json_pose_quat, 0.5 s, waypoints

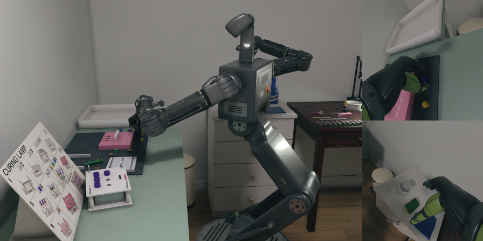R 221 -566 258, 2 -1 -100, 74 -67 2, 96, tips 15 -12 123, 21 106 124, 4 106 125, -13 107 122, -28 104 102. L 547 106 27, 1 0 -100, -88 48 0, 23, tips 15 -29 125, 24 -67 126, 7 -66 125, -10 -40 66, -21 -39 60. Base. Camera -469 1526 661, 45 -84 -31, -88 -47 -2
{"right": {"position": [0.221, -0.566, 0.258], "rotation": [0.008, 0.913, 0.408, 0.007], "gripper": 0.096, "thumb": [0.015, -0.012, 0.123], "index": [0.021, 0.106, 0.124], "middle": [0.004, 0.106, 0.125], "ring": [-0.013, 0.107, 0.122], "little": [-0.028, 0.104, 0.102]}, "left": {"position": [0.547, 0.106, 0.027], "rotation": [0.003, -0.509, 0.861, 0.001], "gripper": 0.023, "thumb": [0.015, -0.029, 0.125], "index": [0.024, -0.067, 0.126], "middle": [0.007, -0.066, 0.125], "ring": [-0.010, -0.040, 0.066], "little": [-0.021, -0.039, 0.060]}, "base": [0.000, 0.000, 0.000]}

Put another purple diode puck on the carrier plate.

{"right": {"rotation": [0.010, 0.913, 0.408, 0.007]}, "left": {"gripper": 0.002, "thumb": [0.015, -0.037, 0.124], "index": [0.024, -0.060, 0.126], "middle": [0.006, -0.061, 0.125]}}
